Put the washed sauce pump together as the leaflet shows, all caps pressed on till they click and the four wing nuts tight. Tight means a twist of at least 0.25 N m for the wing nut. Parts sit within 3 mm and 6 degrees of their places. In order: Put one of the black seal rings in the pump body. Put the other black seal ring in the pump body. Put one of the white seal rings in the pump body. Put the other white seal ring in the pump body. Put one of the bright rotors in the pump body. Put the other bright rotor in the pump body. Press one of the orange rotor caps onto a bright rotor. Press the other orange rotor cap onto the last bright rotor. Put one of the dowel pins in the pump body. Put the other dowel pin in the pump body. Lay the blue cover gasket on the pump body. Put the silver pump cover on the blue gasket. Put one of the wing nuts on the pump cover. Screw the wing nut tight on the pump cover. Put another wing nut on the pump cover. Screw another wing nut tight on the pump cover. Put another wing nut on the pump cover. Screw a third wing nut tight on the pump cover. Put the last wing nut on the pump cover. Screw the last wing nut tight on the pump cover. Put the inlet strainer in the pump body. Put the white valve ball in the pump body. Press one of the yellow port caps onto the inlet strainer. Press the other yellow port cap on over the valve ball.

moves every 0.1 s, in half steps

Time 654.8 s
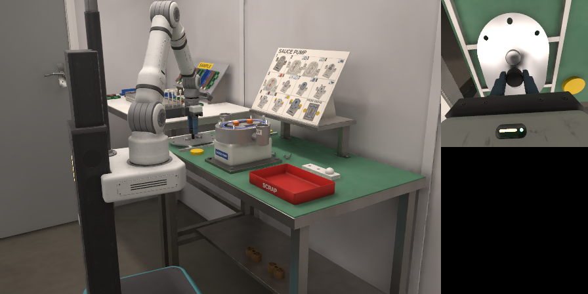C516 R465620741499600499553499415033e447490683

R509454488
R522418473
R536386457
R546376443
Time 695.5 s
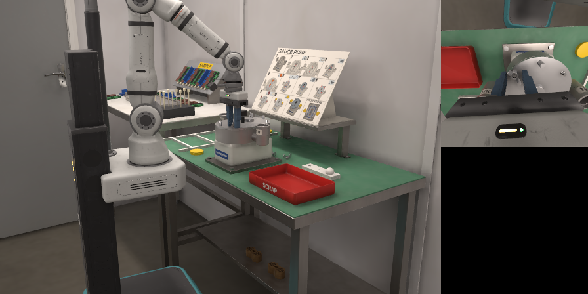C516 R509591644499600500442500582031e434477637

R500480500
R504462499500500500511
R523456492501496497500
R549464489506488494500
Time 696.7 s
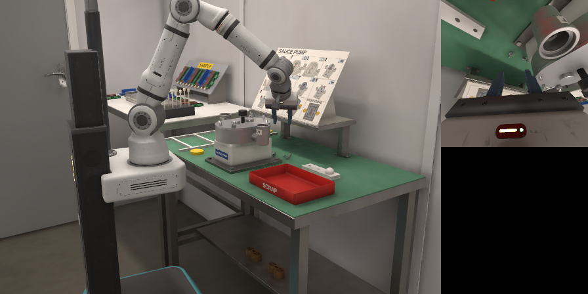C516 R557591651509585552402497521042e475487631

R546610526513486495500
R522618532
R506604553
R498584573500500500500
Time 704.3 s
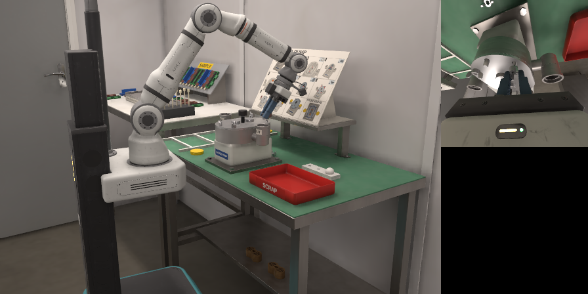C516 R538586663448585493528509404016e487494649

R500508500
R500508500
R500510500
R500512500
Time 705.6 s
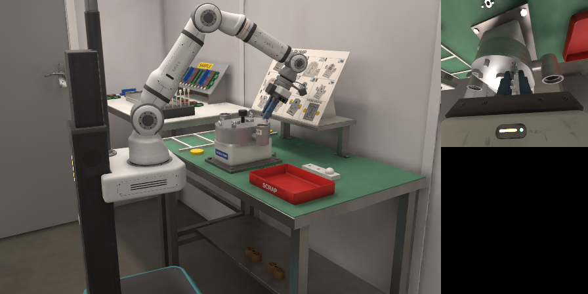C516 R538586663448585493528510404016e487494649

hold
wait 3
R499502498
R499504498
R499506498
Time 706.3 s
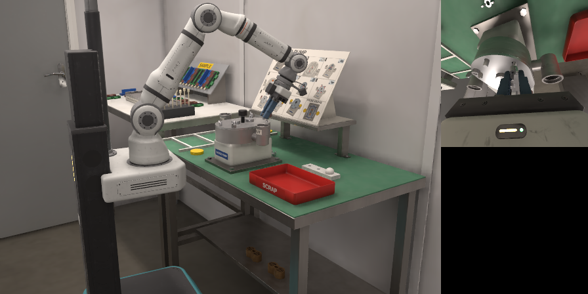C516 R538586662448585493528510404016e487494648

R500508500
R500510500
R498508501
R501508502
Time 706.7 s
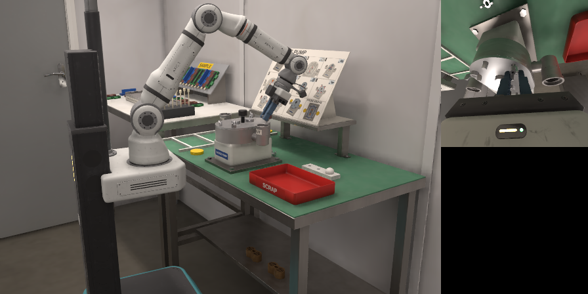C516 R538588662448585493528510404016e487495649

R501506502500500500500
hold
hold
R502500499
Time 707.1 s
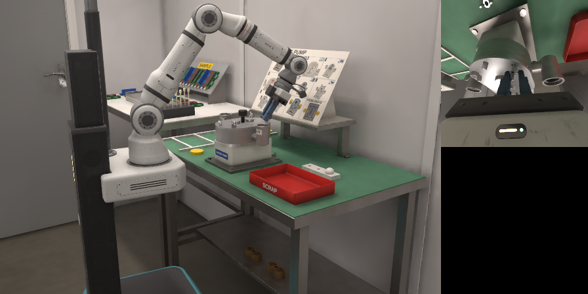C516 R538588662448585493528509404016e488495649

hold
hold
hold
R500500500500500500500
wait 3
R500500500500500500521
hold
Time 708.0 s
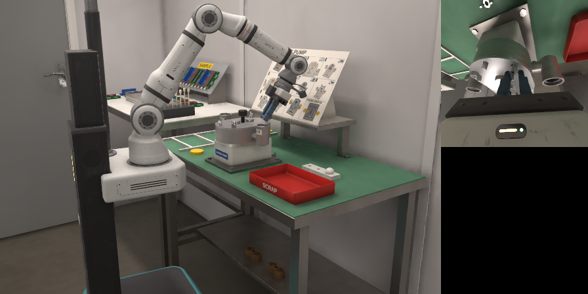C516 R538588662448585493528509404016e488495649

hold
hold
hold
hold
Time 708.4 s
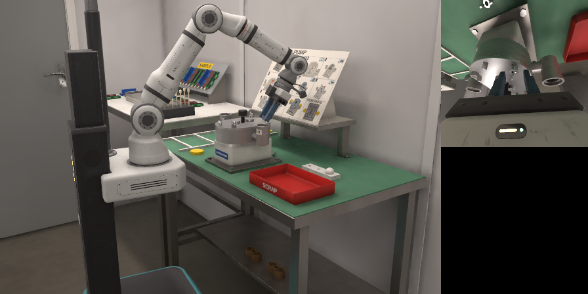C516 R538588662448585493528509404037e488495649

R500496500
R500484500
R501470502501500497500
R504462505503502484500
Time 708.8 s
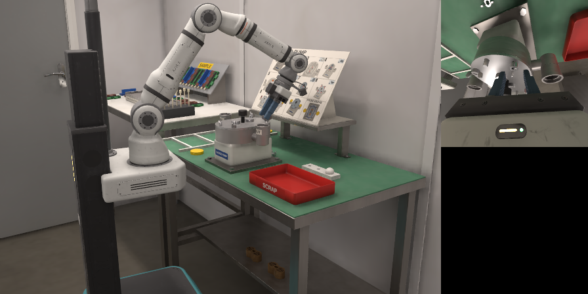C516 R538585662448585493528510404037e486494648

R506460506503502471500
R508468499504502463500
R510486492505502456500
R512510492507502449500
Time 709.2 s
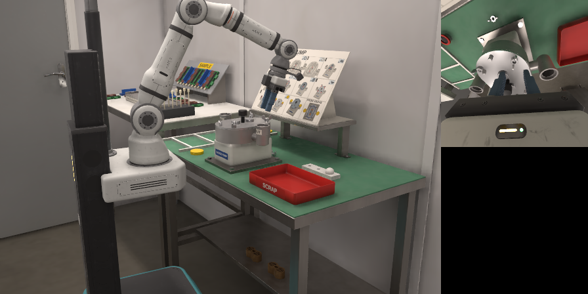C516 R540579662471596497528505404037e473486646

R511528496507502449500
R508536499504502464500
R506534500501500480500
R503520501
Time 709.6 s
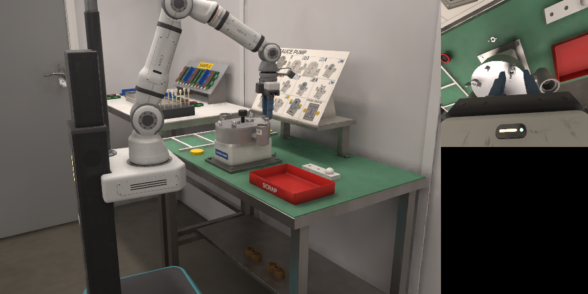C516 R541586662498600500528501404037e463482644

hold
hold
hold
R522500496
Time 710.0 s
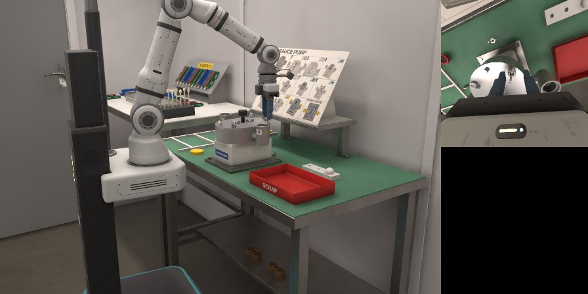C516 R541586662499600500528500404037e463482644

R540500492
R538502480
R518502468
R490500461
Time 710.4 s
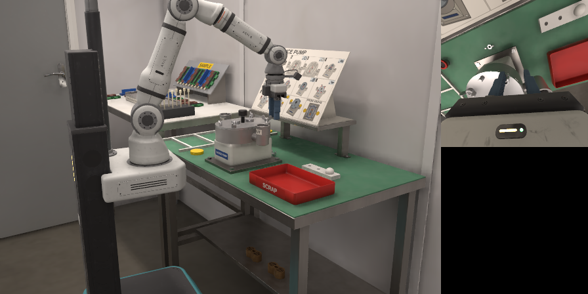C516 R548587658498600500528501404037e468484643

R470500464
R455500480
R448498497
R460498519
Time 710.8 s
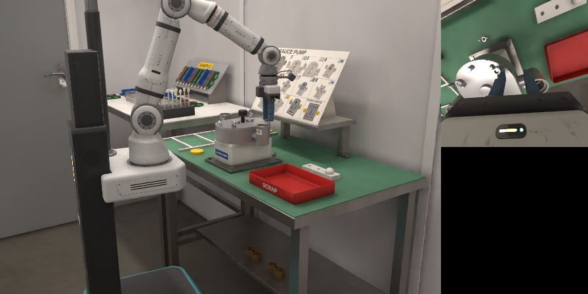C516 R540587654499600500528501404037e461482641

R481500535500500500500
R508500540
R528500537
R545500520
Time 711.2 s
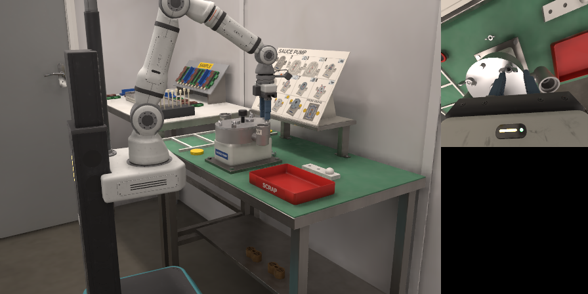C516 R540587661499600500528500404037e462482643

R551502501
R540502481
R518500468
R492500460
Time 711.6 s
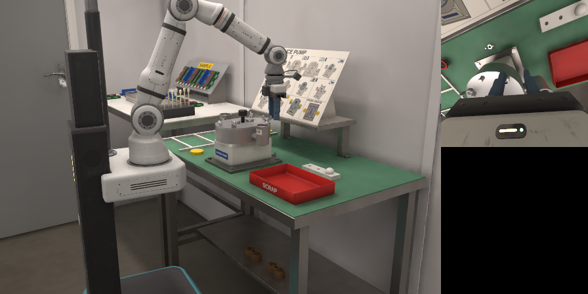C516 R547587659498600500528501404037e468484643

R471500461
R457500479
R449498499
R460500519
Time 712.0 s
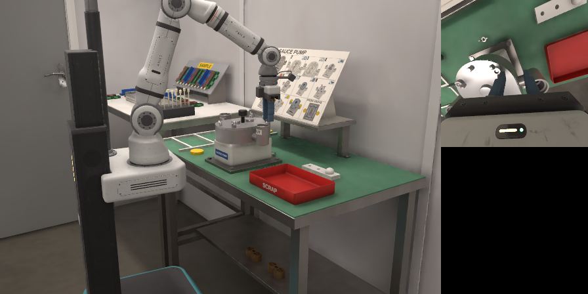C516 R540587654499600500528501404037e461482641

R481500535
R508500540
R528500537
R545500520
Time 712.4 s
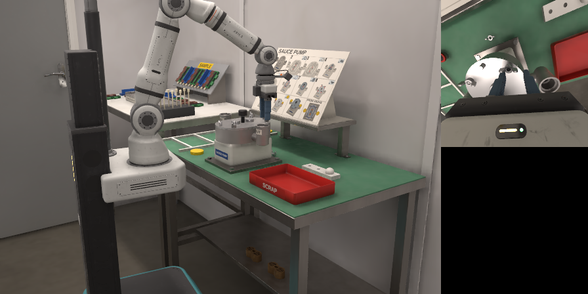C516 R540587661499600500528500404037e462482643

R552502503
R538502480
R518500466
R492498460
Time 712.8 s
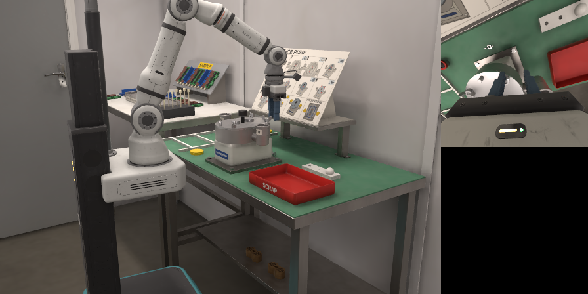C516 R547587658499600500528501404037e468484643

R472500463
R455500480
R449500499
R460500519
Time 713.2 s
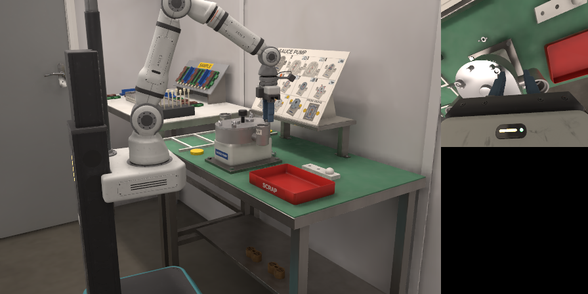C516 R540587654499600500528501404037e461482641

R481500535
R507500538
R528500537
R544500522
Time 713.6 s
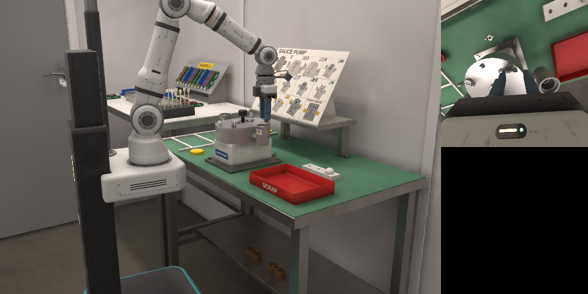C516 R540587661499600500528500404037e462482643

R552500503
R540500481
R518500466
R492500460
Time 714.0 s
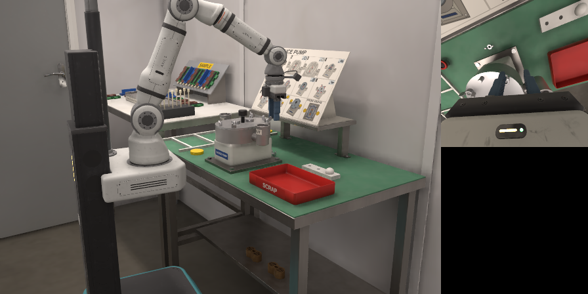C516 R548588658499600500528501404037e468484643

R472500463
R455500480
R449500499
R461500520
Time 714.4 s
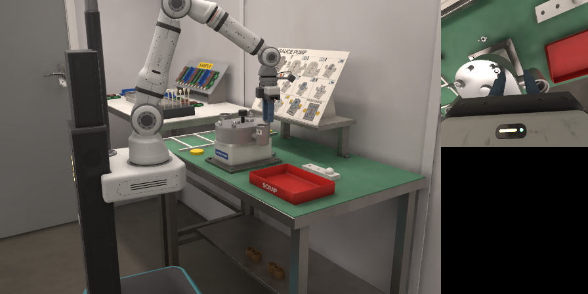C516 R540588654499600500528501404037e461482641

R482500534
R507500538
R524500538
R522504531
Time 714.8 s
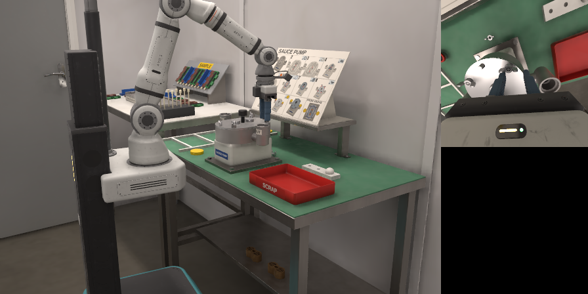C516 R540588661499600500528500404037e462482643

R511510519
R501512508
R499514503
hold
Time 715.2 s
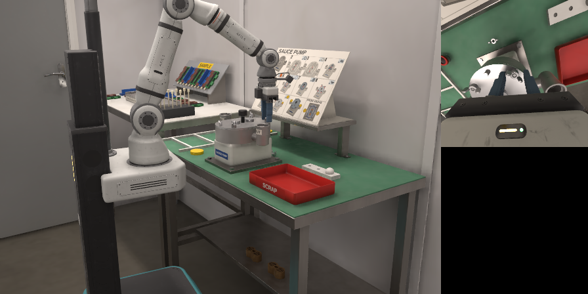C516 R541590663499600500528500404037e464483644

hold
hold
R500500500500500500473
hold
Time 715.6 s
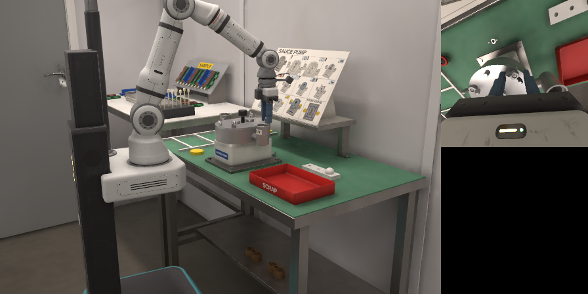C516 R541591663499600500528500404037e464483644

hold
hold
hold
hold
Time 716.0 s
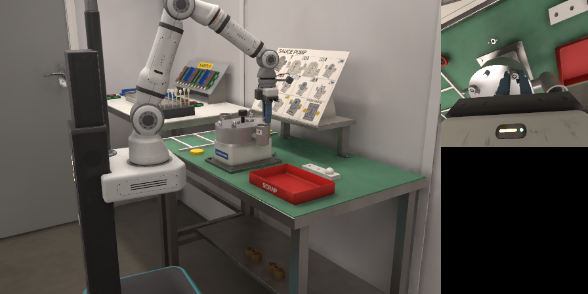C516 R541591663499600500528500404017e465483645

R500500500500506500500
R500500500500536500500
R500500500500566500500
R500500500500582500500
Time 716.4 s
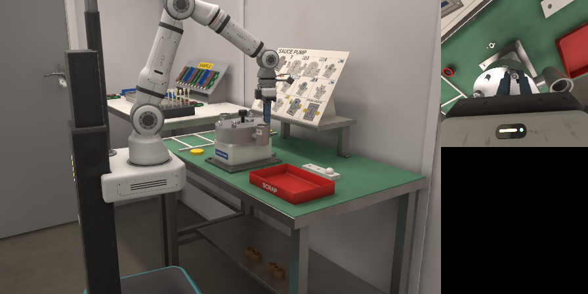C516 R541591663499600500504500400017e465483644

R500500500500586500500
R500500500500586500500
R500500500500586500500
R500500500500586500500
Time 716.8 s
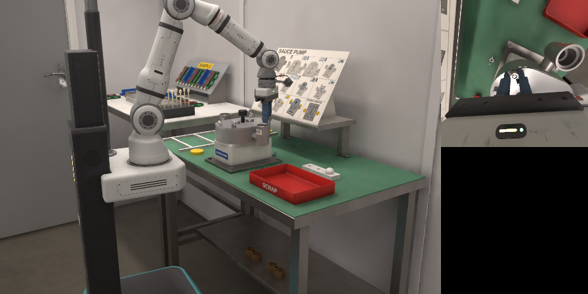C516 R541591663499600500444500417017e464483644

R500500500500586500500
R500500500500586500500
R500500500500584500500
R500500500500570500500
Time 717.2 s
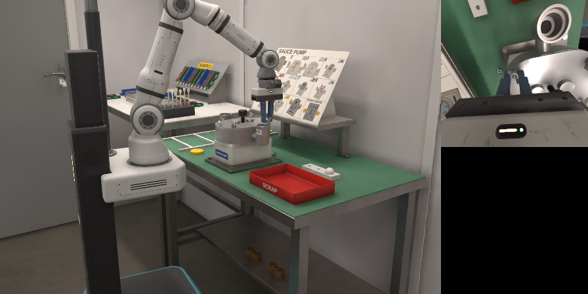C516 R541591663499600500407499464017e464483644

R500500500500556500500
R500500500500550500500
R500500500500550500500
R500500500500550500500
